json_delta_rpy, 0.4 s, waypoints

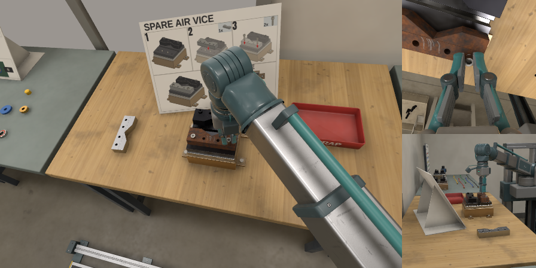R 543 -477 127, 0 0 -100, -94 -34 0, 10. Base. Camera 480 -184 638, 23 -48 -84, -96 -24 -12

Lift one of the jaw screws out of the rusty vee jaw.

{"arm": {"position": {"x": 1.6, "y": -5.1, "z": 45.8}, "rotation": {"roll": -0.1, "pitch": -0.1, "yaw": -6.7}, "grip": 0.00}, "base": {"forward": -0.2, "left": 0.0, "turn_left": 0.0}}
